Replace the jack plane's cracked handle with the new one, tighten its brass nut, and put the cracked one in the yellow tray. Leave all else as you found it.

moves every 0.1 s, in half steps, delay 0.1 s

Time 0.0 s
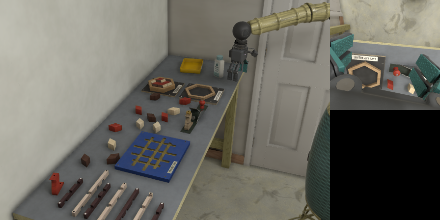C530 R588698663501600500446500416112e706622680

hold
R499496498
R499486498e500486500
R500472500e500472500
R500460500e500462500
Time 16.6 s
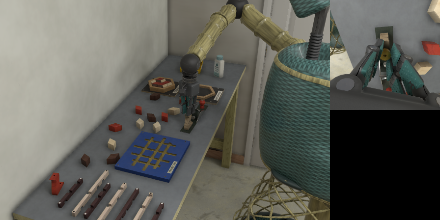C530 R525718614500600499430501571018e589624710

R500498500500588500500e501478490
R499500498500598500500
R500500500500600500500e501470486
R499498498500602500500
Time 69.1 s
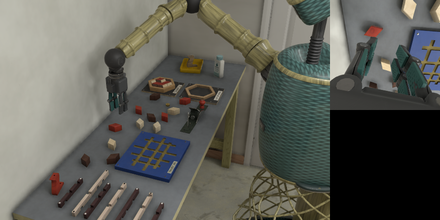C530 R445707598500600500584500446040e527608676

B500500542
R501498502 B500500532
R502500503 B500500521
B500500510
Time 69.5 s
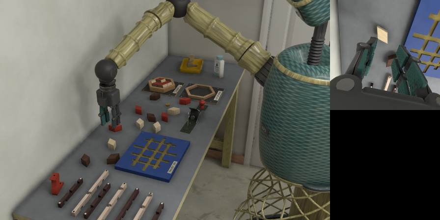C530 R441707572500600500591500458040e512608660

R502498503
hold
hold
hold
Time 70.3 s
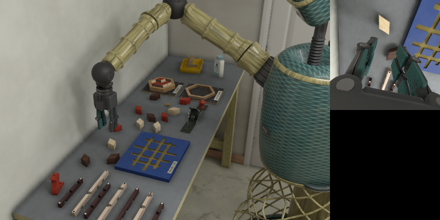C530 R438706565500600500592500461040e508608654

R443500424500488500500e457520421
R440500422501488502500e460524417
R440500422501488502500
R439500420498488501500
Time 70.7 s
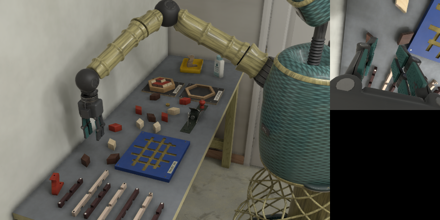C530 R425707550500600500595500469040e500612637

R440500419498488501500
R440500419501488502500e470536406
R439500420501488502500e472542405
R440500422499488503500e475544403
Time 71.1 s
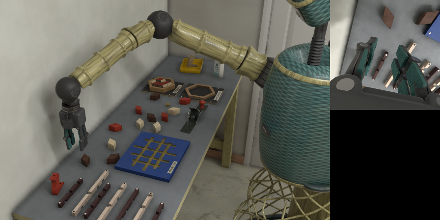C530 R412707532501600500598499478040e492619616

R442500425499488503500
R445500430499488503500
R456500445499490503500
R470500462
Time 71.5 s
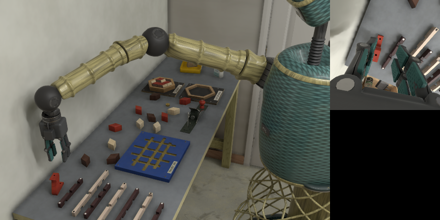C530 R399707516501600500599499488040e488629594

R483498480501498502500
R492498491501498502500
hold
hold
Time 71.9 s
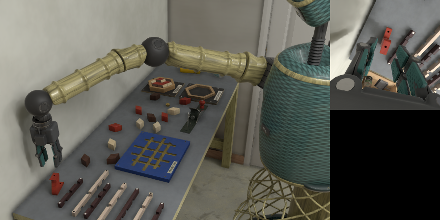C530 R395707510500600500600500491040e488634585

hold
R500500500
hold
R499500503
R499500503
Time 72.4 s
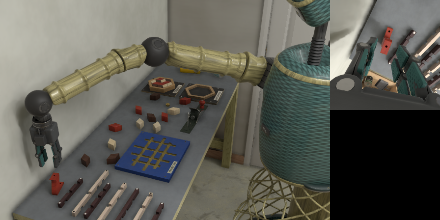C530 R394707510500600500600500491040e488634585

hold
hold
R502516496500502500500
R504534495500506500500
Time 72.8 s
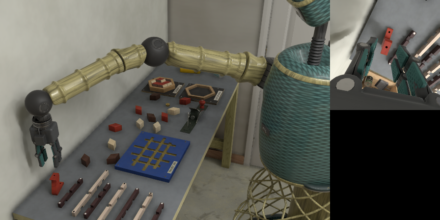C530 R394707510500600500600500491040e488634585

R506552494500506500500
R506560494500506500500e491532505
R505558497e491534505
R500550500e496524500
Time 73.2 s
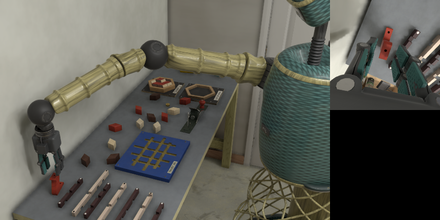C530 R395717509500600501599500486040e486638585

R501534497
R502524496
R501512497
hold
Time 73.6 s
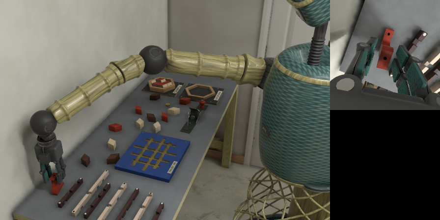C530 R396726509500600500599500486040e486642584

hold
R500498500500500500460
hold
hold
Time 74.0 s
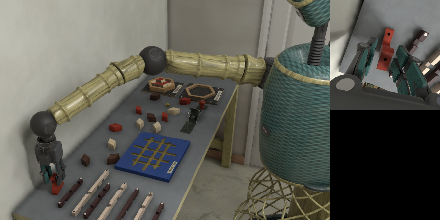C530 R395726509500600500599500486024e486643584

hold
hold
hold
R502476499
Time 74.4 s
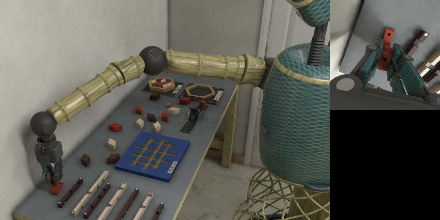C530 R395726509500600500599500486019e486643584

R503448501
R505418501
R514404501500498500500e510452517
R539406500500494500500e514436538
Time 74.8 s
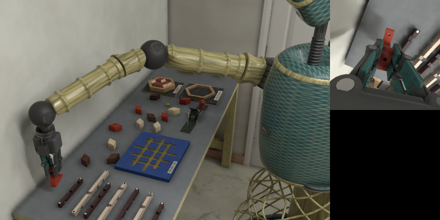C530 R396713509500600500599500486019e487637585

R567424502499492498500
R591452504499490498500
R604480503499488498500
R609496503501488497500e521450562
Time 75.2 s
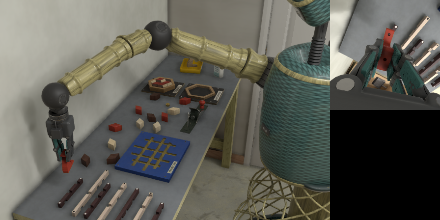C530 R412700509499600500600501493019e490621596

R611500504501488497500e519460559
R612500505501488497500e520462553
R610500505499486498500e520464546
R611502504499486498500e520468542
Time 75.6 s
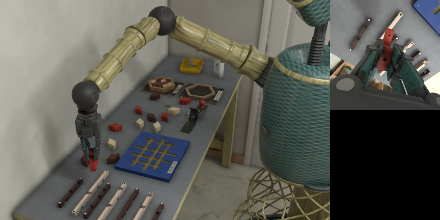C530 R439699510499600500600501504019e496608612

R611502504501488497500e519470535
R610502502501488497500e519470528
R610502502501486497500e520472525
R611502504501486497500e519474524
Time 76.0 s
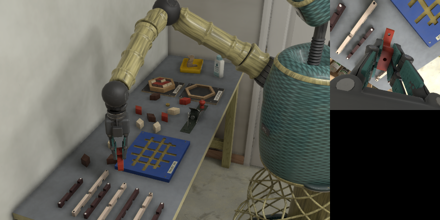C530 R460700511499600500599501512019e500603617

R611502504501488497500e518476519
R610502502499488498500e518476515
R612504501500486500500e517476509
R608502501502488499500e516476504
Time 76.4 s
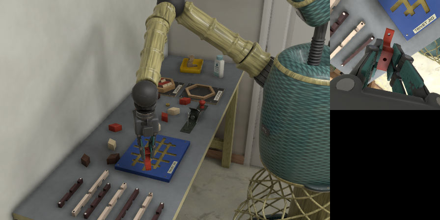C530 R484700512499600500598501521019e504597622

R602502503501488497500e514480501
R578500502501490497500e510486501
R552500502
R525502499499498498500
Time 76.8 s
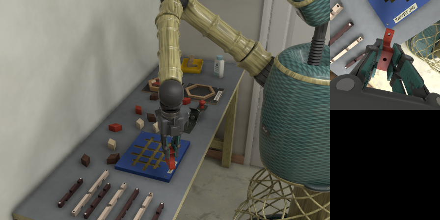C530 R505700513500600500596500529019e508591622

hold
hold
hold
hold
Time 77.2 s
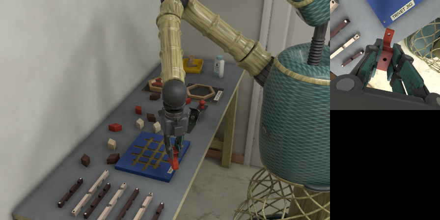C530 R505700513500600500596500530019e508591622

B500500494
B500500483
B500500471
R500498504 B500500459
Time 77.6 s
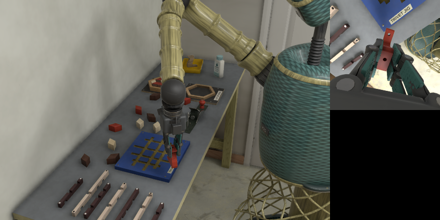C530 R504700517500600500596500526019e510591625

R500498504 B500500449
B500500440
B500500433
R501500502 B500500428
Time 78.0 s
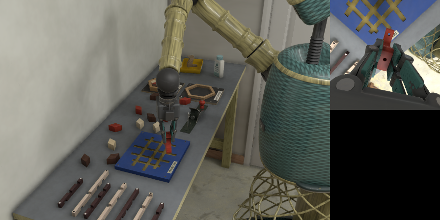C530 R500700541500600500599500510019e522591645

B500500425
B500500424
B500500425
B500500428
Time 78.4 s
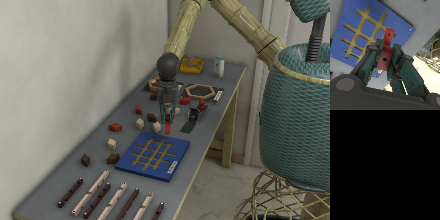C530 R502700578500600500599500484019e553591675

B500500433
B500500440
B500500449
R498498497 B500500459
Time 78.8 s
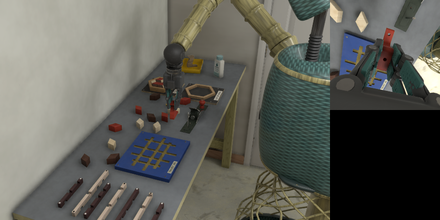C530 R508700601500600499595500468019e572591687

B500500471
B500500483
R500500496
hold
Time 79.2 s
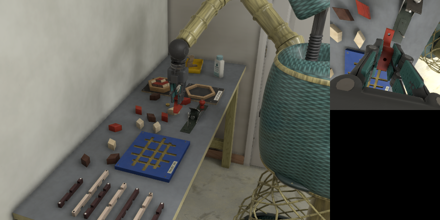C530 R512700611500600500592500461019e585591693

R499500498
hold
hold
R518500503
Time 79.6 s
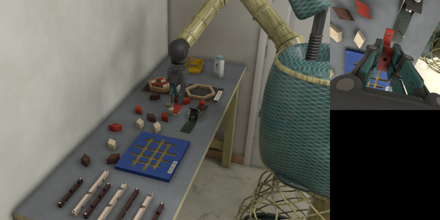C530 R512700611500600500592500461019e585591692

R537500508500502500500
R551500512500504500500
R553502511
R537508508e521500516
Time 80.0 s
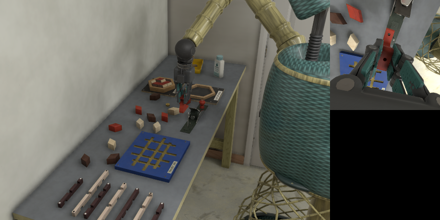C530 R520700613500600500591500459019e590589694

R522514506501502497500e507506512
R509516504
R503514501500500500500
R501510497
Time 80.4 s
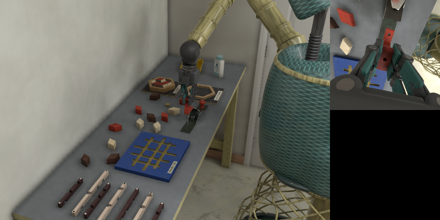C530 R525704614500600500591500458019e592590697

R501512497
R500512500
R500512500
hold
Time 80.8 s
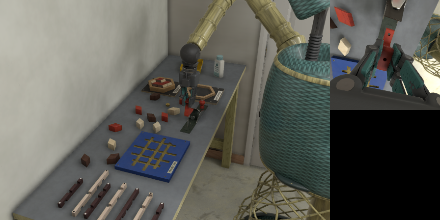C530 R525706614500600500591500459019e591590696

hold
hold
hold
R500518500
R499536498e481516500
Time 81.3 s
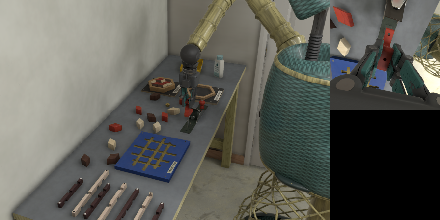C530 R525707614500600500591500459019e591591696

R497544499e477520500
R499546498e476518498
R500544500e477516497
R500540500e477516497
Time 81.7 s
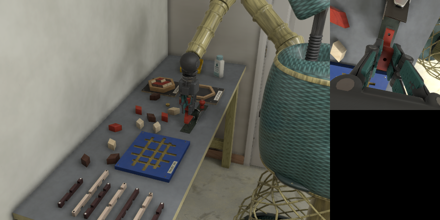C530 R525717614500600500591500459019e586594696

R499528498e485512498
R500518500e489508497
R500516500e492508498
R500516500e492506498
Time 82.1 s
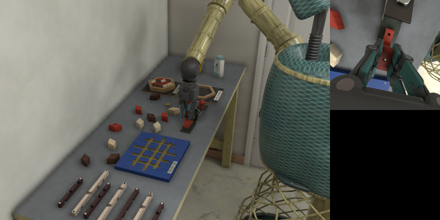C530 R525723614500600500591500459019e582597695

Re495504499
hold
hold
hold
R500500500
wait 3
R500500500500500500519
hold
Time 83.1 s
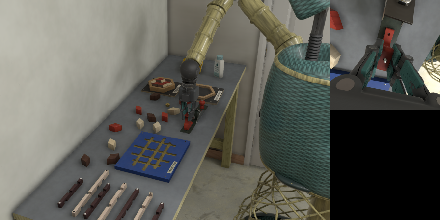C530 R525724614500600500591500459019e581598695

hold
hold
R499492498
R499472498
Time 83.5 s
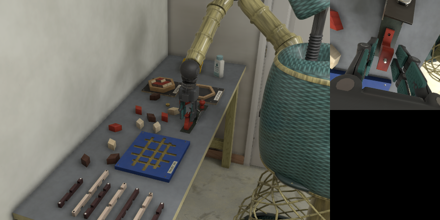C530 R525724614500600500591500459038e582598695

R499448503
R498426508500496500500e543478514
R493424523500488500500e548488525
R479452547500476500500e540510537
